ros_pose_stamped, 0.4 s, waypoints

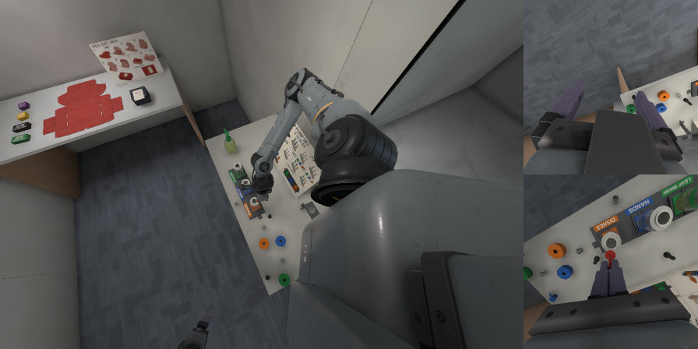R 225 -308 218, 8 3 -100, 36 -93 0, 6. L 315 235 314, 0 0 -100, 0 -100 0, 94. Base. Head -80 66. Camera 170 -58 1072, 7 -40 -91, -98 -18 0
right_pose: {position: {x: 0.2252, y: -0.3083, z: 0.2179}, orientation: {x: -0.983, y: -0.181, z: -0.041, w: 0.009}}
right_gripper: {position: 0.0061}
left_pose: {position: {x: 0.3147, y: 0.2351, z: 0.3144}, orientation: {x: 1.000, y: 0.000, z: 0.000, w: 0.000}}
left_gripper: {position: 0.0940}
base: {forward: 0.0000, left: 0.0000, turn_left: 0.000}
head: {pan: -1.394, tilt: 1.153}

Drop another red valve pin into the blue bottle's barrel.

right_pose: {position: {x: 0.3057, y: -0.3925, z: 0.2267}, orientation: {x: -0.982, y: -0.181, z: -0.057, w: 0.009}}
right_gripper: {position: 0.0068}
left_pose: {position: {x: 0.3146, y: 0.2350, z: 0.3144}, orientation: {x: 1.000, y: 0.000, z: 0.000, w: 0.000}}
head: {pan: -1.392, tilt: 1.153}
